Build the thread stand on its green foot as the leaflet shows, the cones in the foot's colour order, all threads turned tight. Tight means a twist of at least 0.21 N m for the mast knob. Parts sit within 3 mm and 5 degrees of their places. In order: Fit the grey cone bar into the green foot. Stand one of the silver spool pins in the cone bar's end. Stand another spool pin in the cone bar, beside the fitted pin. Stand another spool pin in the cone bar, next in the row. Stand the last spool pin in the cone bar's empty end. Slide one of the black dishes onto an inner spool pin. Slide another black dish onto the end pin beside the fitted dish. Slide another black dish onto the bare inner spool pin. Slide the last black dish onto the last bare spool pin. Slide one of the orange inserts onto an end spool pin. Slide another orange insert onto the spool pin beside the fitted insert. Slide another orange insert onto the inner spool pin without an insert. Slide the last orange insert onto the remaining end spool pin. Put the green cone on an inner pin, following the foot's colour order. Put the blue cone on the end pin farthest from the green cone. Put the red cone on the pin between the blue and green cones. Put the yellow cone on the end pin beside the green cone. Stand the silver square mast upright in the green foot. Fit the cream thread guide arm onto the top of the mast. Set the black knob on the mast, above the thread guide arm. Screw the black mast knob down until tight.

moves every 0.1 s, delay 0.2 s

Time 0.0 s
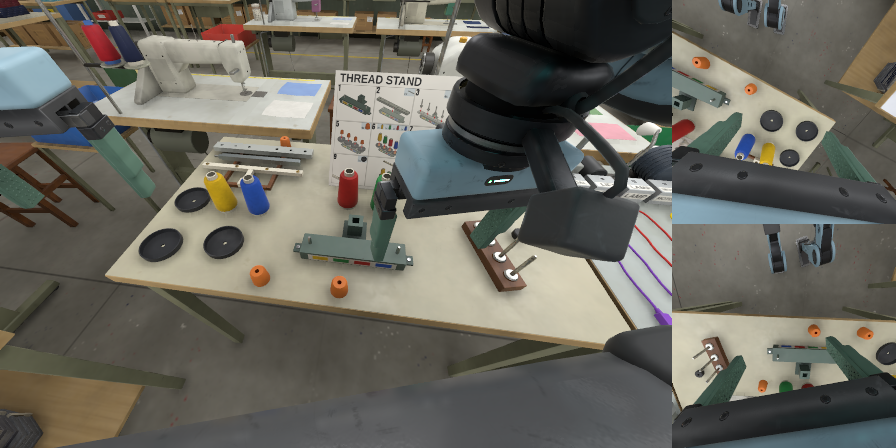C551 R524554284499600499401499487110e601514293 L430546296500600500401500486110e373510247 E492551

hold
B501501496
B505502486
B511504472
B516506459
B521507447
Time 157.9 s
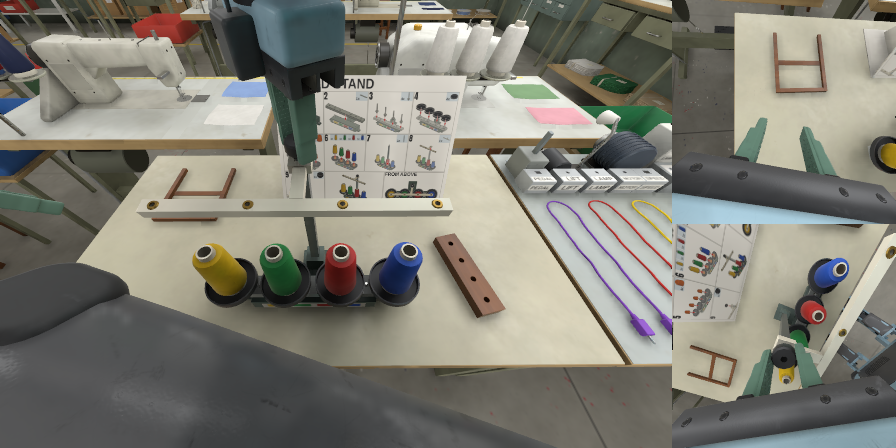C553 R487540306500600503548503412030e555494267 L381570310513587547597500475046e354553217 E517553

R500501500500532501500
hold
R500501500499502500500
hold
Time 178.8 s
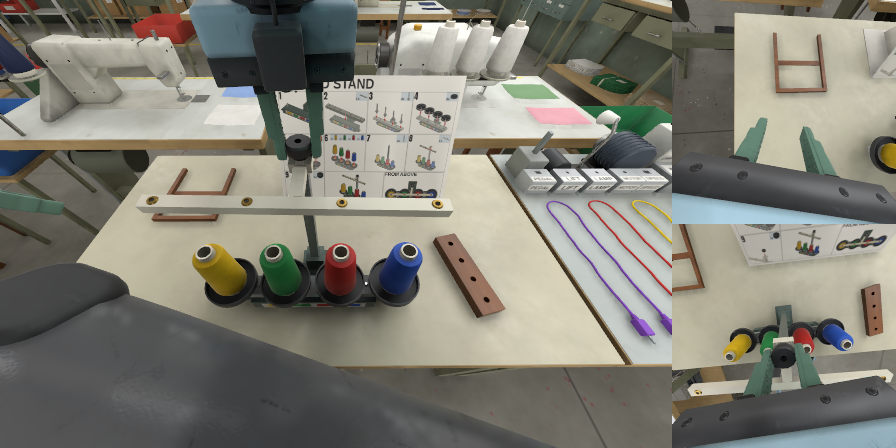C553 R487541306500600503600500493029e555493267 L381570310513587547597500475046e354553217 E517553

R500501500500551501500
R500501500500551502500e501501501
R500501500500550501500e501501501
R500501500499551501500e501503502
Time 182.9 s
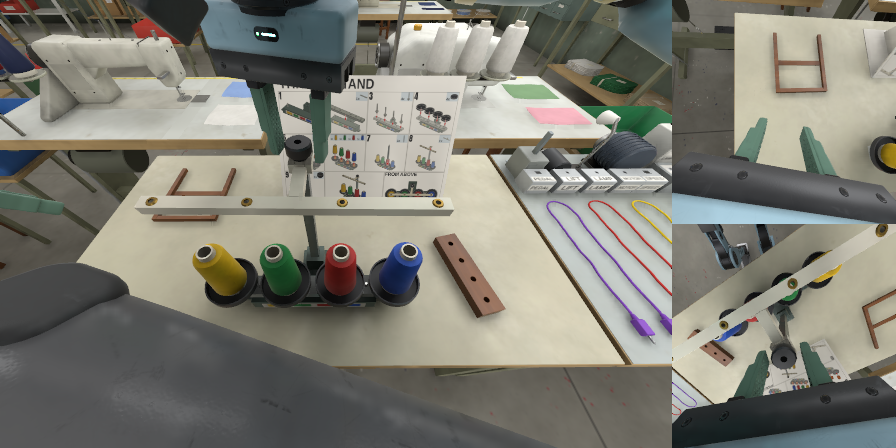C553 R487542306499600502400499509044e556505274 L381570310513587547597500475046e354553217 E517553

R500500500500452499500e500496498
R500500500500470499500
R500500500
hold
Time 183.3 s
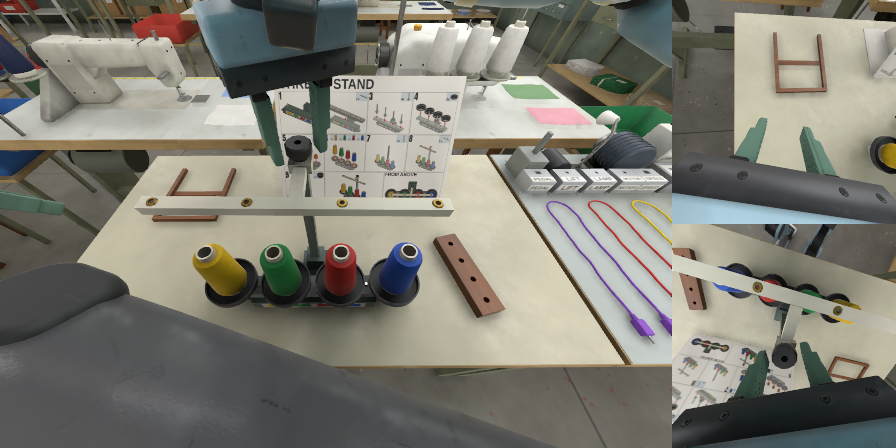C553 R487542306499600502416500446044e556506274 L381570310513587547597500475046e354553217 E517553

hold
R500499500500500500470
hold
R500500500
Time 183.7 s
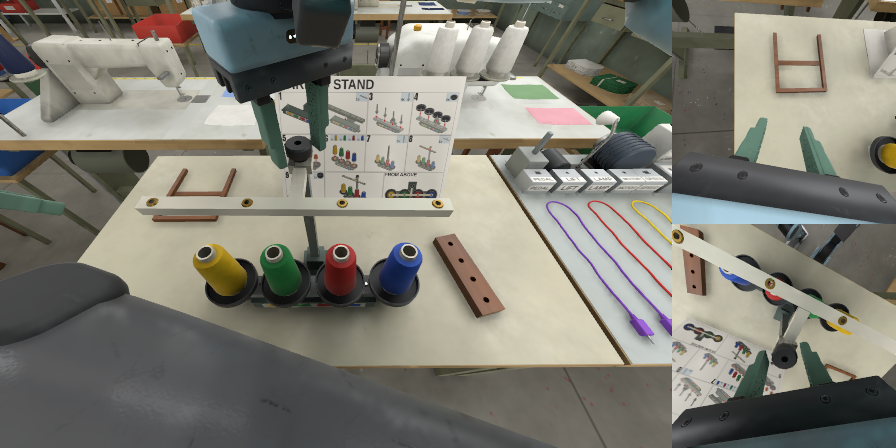C553 R487542306499600502421501439043e556505273 L381570310513587547597500475046e354553217 E517553

hold
R500501500500504500500
R500501500500523500500
R500501500500543501500
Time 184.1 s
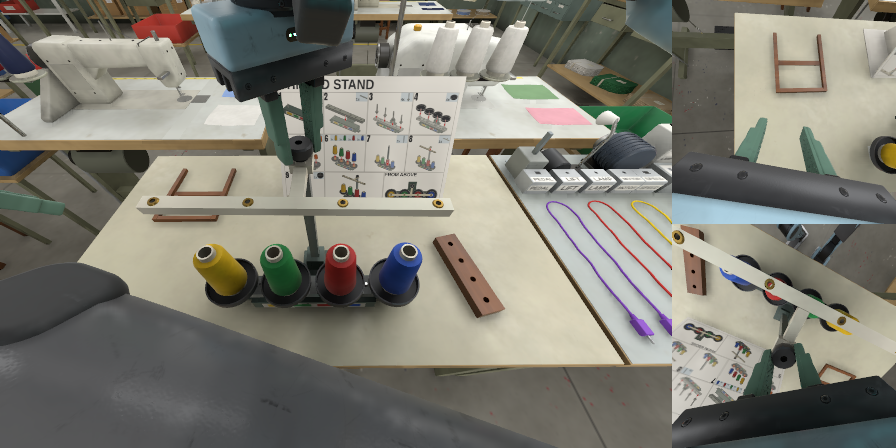C553 R487542306499600502421501439029e556505273 L381570310513587547597500475046e354553217 E517553

R500501501499552501500e499490495
R500501501499554501500
R499501500499554501500
R499501500499555501500
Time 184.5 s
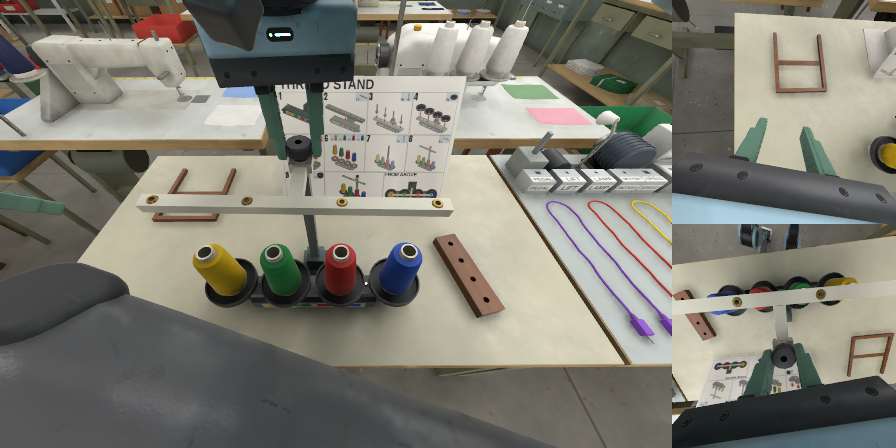C553 R487542307499600502400499498029e556502272 L381570310513587547597500475046e354553217 E517553

R499501500499554501500e498489494
R500502500499554501500
R500502500499554501500
R499502500499554501500
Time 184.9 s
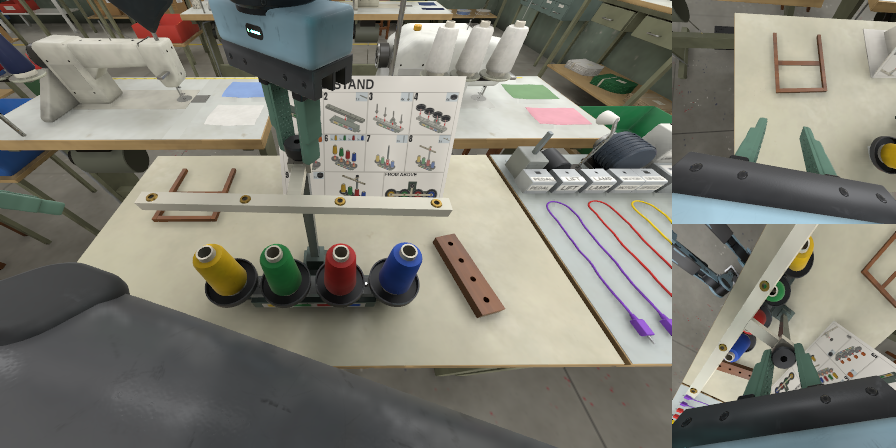C553 R487542307500600502431498572029e555498270 L381570310513587547597500475046e354553217 E517553

R499502500499554500500
R499502500499552500500e497497498
R499502500499551500500e499501500
R500502501499551501500e500502501
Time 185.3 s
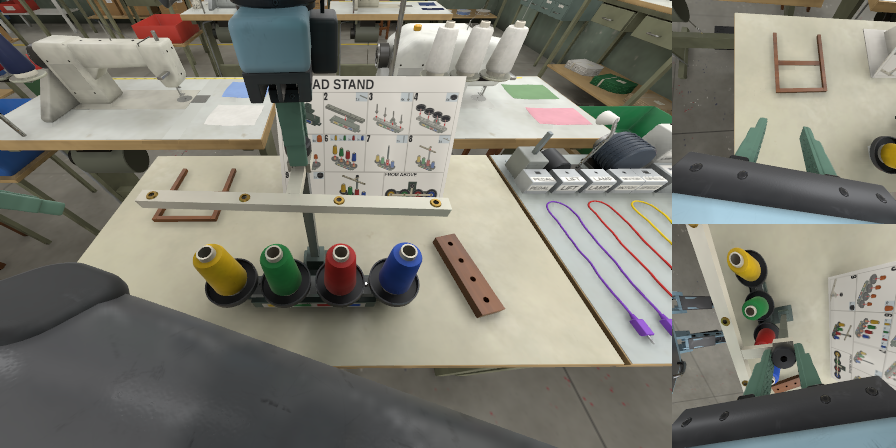C553 R487542307500600502505498600029e554494267 L381570310513587547597500475046e354553217 E517553

R500502501499552501500e500501500
R500502500499553500500e500502501
R499502500499552500500e500504503
R500502500499551500500
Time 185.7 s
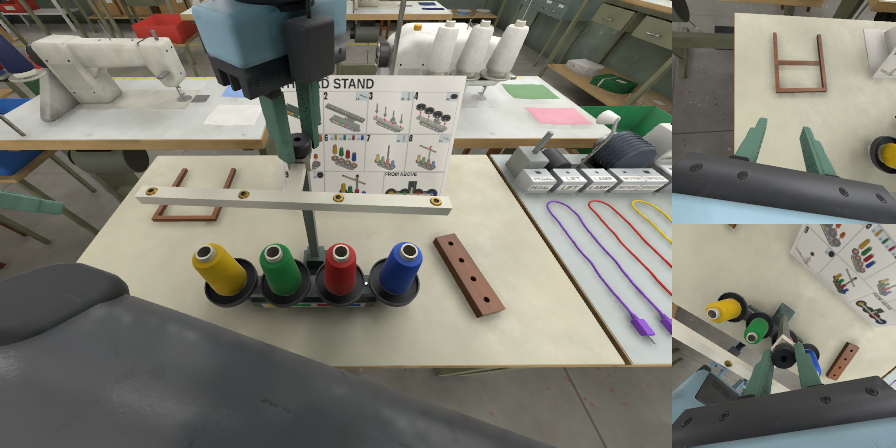C553 R487541308500600501574499567029e553493267 L381570310513587547597500475046e354553217 E517553

R500502500499552500500e501501500
R500502499500552500500e502503502
R500502499500552500500
R500502500499552500500e500502501
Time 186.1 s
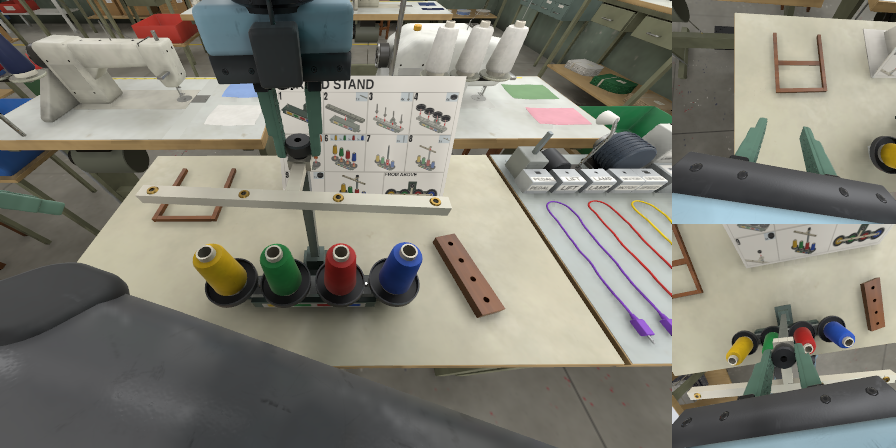C553 R487542308500600501600500495029e553493267 L381570310513587547597500475046e354553217 E517553

R500502500499552500500e501505503
R500502500499552500500e501503502
R500502500499543500500
R500502499500523500500
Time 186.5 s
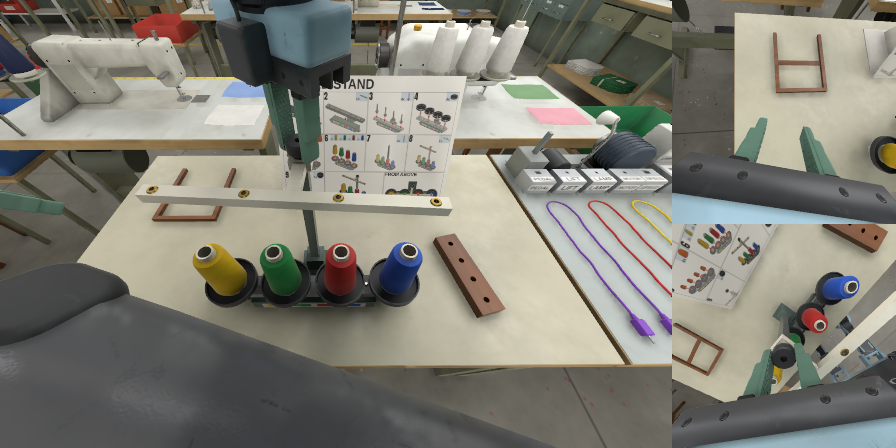C553 R487542308500600501568501426029e553494267 L381570310513587547597500475046e354553217 E517553

R500502499500508500500
hold
hold
R500502500499509500500e501507504
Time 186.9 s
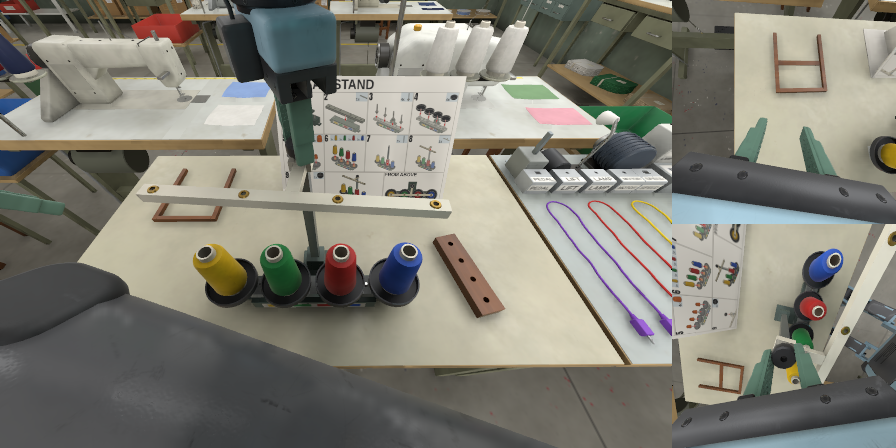C553 R487542308500600501543501410029e553493266 L381570310513587547597500475046e354553217 E517553

R500502500499516500500
R500502500499513500500
hold
hold
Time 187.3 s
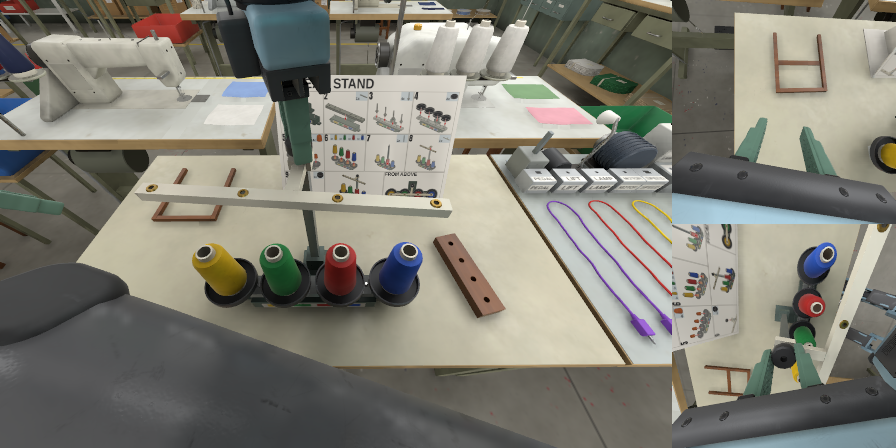C553 R487541308500600501531501405029e553494267 L381570310513587547597500475046e354553217 E517553

R500502500500509500500
R500502499500516500500
R500502499500513500500
hold
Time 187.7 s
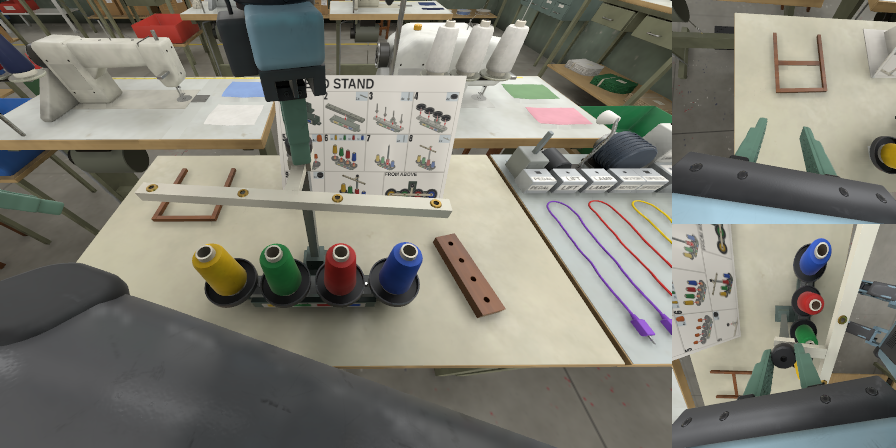C553 R487542308500600501523501403029e553493267 L381570310513587547597500475046e354553217 E517553

hold
R500502500499495500500
R500502500499488500500
R500502500499490500500
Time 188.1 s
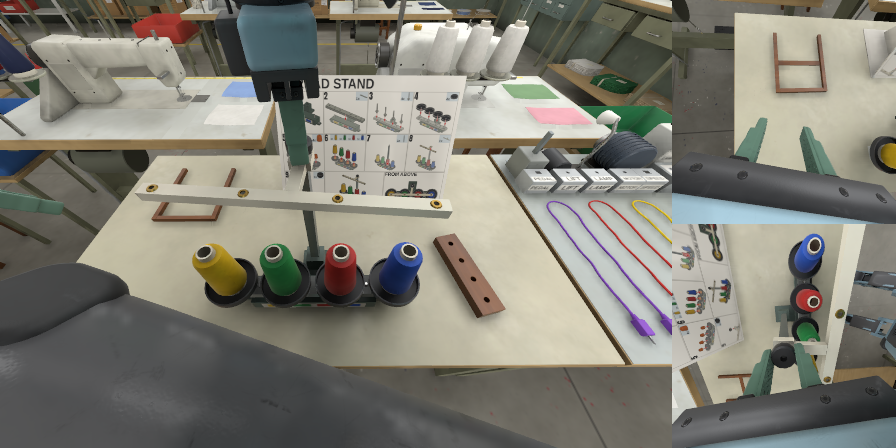C553 R487542308500600501517501401029e553493266 L381570310513587547597500475046e354553217 E517553

hold
hold
R500502500500499500515
hold
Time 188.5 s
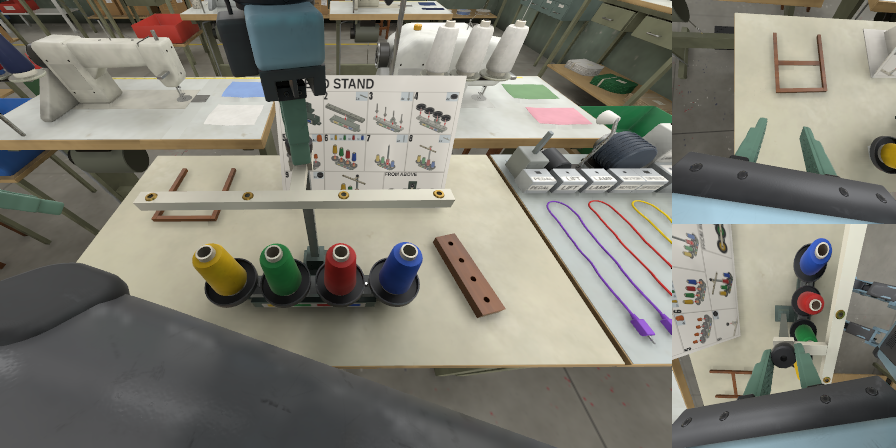C553 R487542308500600501526501404029e553494267 L381570310513587547597500475046e354553217 E517553

R501501500
hold
R500500500500499500500
hold
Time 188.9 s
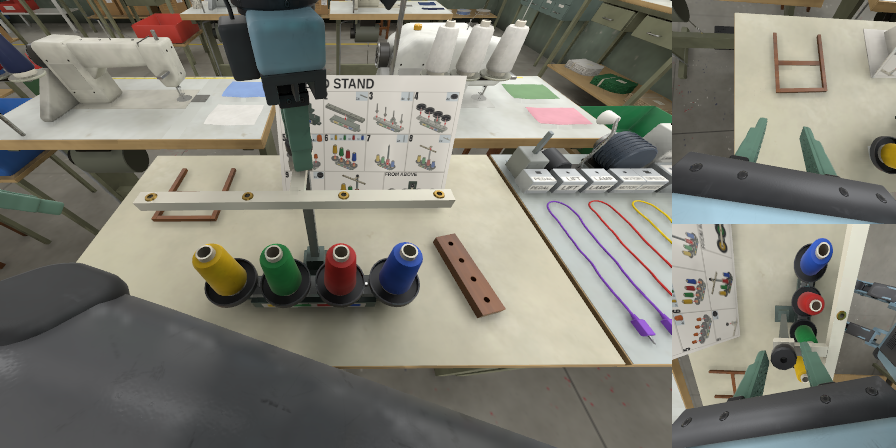C553 R487542307500600501527501404044e554494267 L381570310513587547597500475046e354553217 E517553

hold
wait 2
R500498500
R501490500e499499500
R503481500e501501501
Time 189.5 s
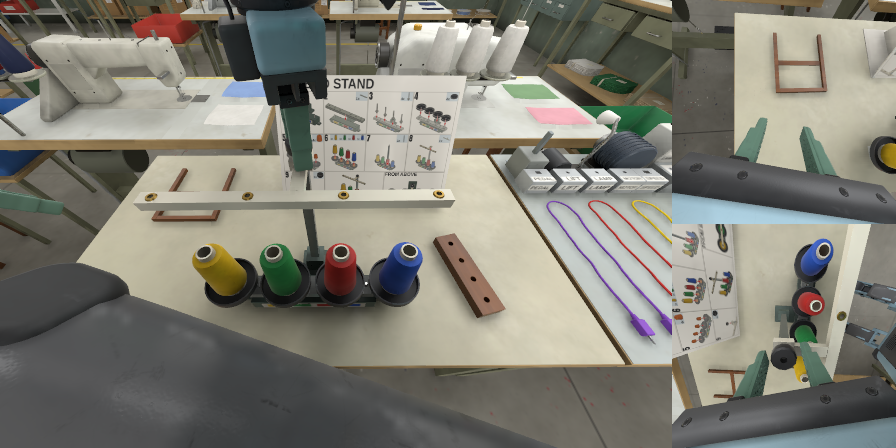C553 R487542308500600501528501404044e554494267 L381570310513587547597500475046e354553217 E517553

R516476500e512506504
R531475501e525511506
R544480501e535513506
R550486501e541512502
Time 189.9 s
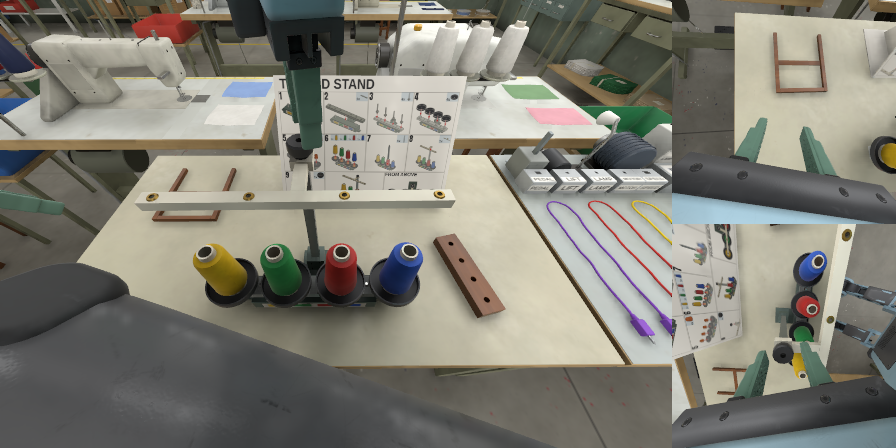C553 R492534307500600500528501404044e556495268 L381570310513587547597500475046e354553217 E517553

R552493500e543506495
R547499500
R532504500
R516508500
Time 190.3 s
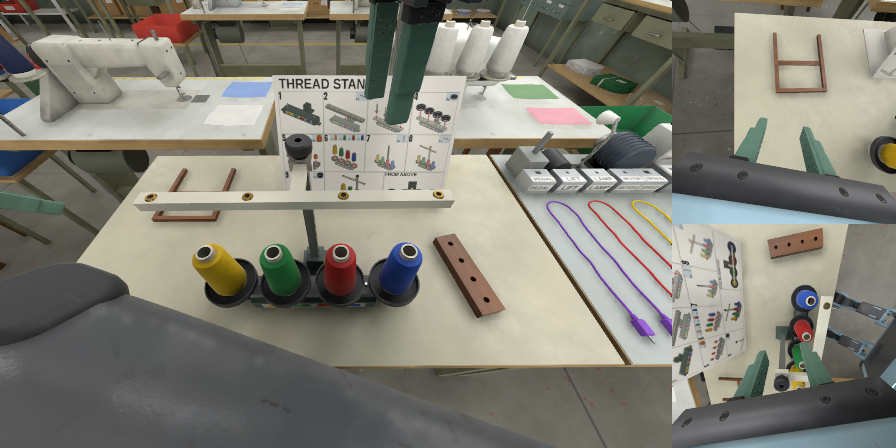C553 R513528308499600500528501404044e573499268 L381570310513587547597500475046e354553217 E517553

R505507500
hold
hold
hold
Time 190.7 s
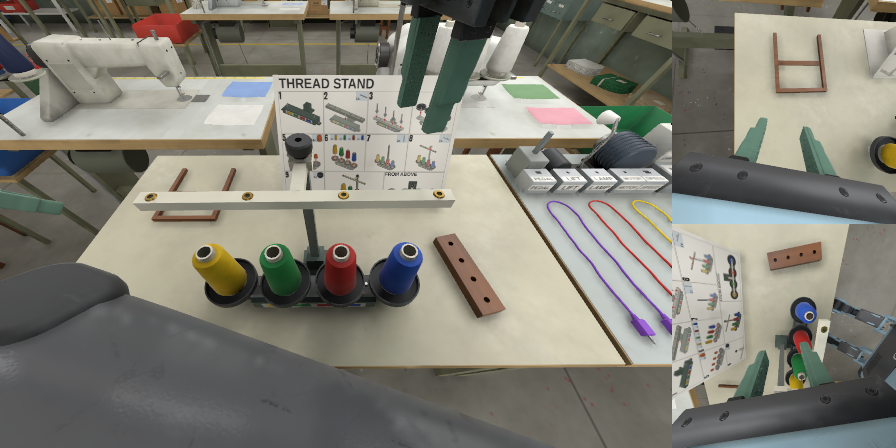C553 R519531308500600500528500404044e581501266 L381570310513587547597500475046e354553217 E517553

hold
hold
hold
hold
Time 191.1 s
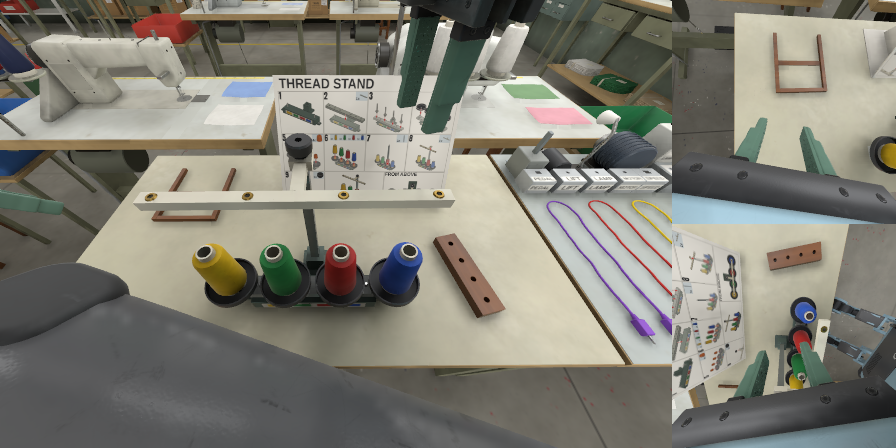C553 R519531308500600500528500404044e581501266 L381570310513587547597500475046e354553217 E517553

hold
hold
hold
hold
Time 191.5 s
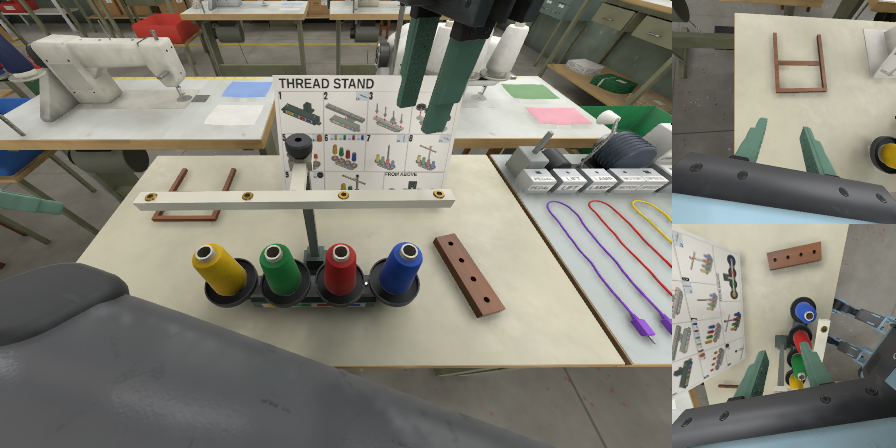C553 R519531308500600500528500404044e581501266 L381570310513587547597500475046e354553217 E517553

done
